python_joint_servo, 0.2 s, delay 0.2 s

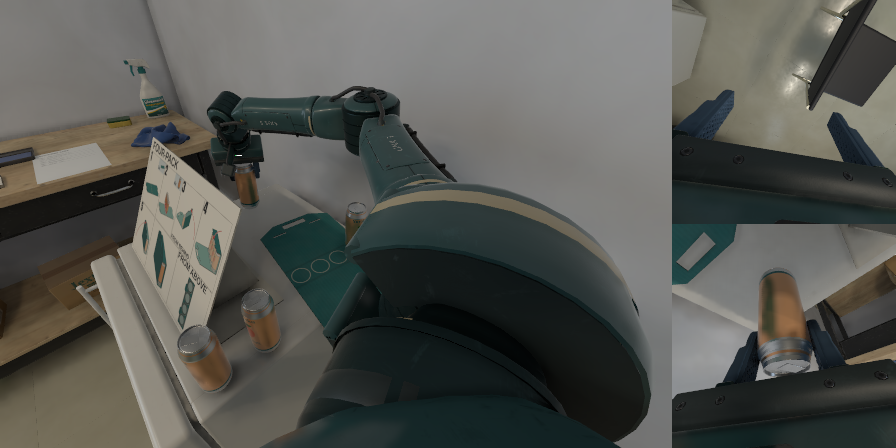R joints 100 61 -106 66 -105 69 -122, 584 -556 160, 32 -33 -89, 74 67 2, 53. L joints 114 1 88 80 66 95 98, 390 545 295, 0 0 -100, 0 100 0, 110. Torso joints 415. Base. Head -63 38. Camera 68 -77 506, 36 -70 -61, -89 -45 0
right.servo_j([1.747, 1.059, -1.847, 1.154, -1.836, 1.200, -2.131])
right.gripper.move(0.053)
left.servo_j([1.991, 0.011, 1.539, 1.399, 1.160, 1.664, 1.703])
left.gripper.move(0.110)
torso.move(0.415)
base.move(0.000, 0.000, 0.000)
head.move(-1.100, 0.661)

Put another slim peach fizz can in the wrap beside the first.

right.servo_j([1.855, 1.194, -1.923, 1.413, -1.916, 1.349, -1.783])
right.gripper.move(0.047)
left.servo_j([1.990, 0.012, 1.539, 1.401, 1.161, 1.663, 1.702])
head.move(-1.097, 0.661)
